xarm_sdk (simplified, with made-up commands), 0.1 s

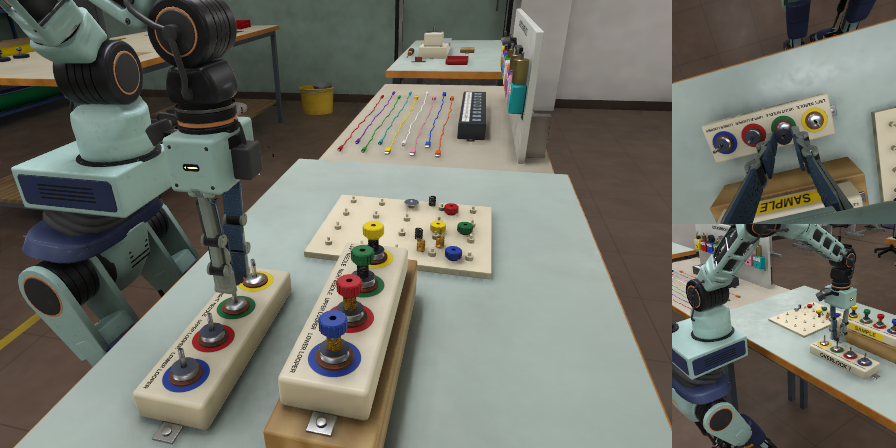R 386 -265 955, 0 0 -100, -1 100 0, 27. Base. Camera 661 -720 1277, -26 85 -46, 96 27 -3
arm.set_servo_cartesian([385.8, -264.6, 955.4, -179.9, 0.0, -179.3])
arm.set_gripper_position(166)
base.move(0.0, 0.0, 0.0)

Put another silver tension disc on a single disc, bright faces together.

arm.set_servo_cartesian([385.8, -264.6, 952.4, -179.9, 0.1, -179.3])
arm.set_gripper_position(142)
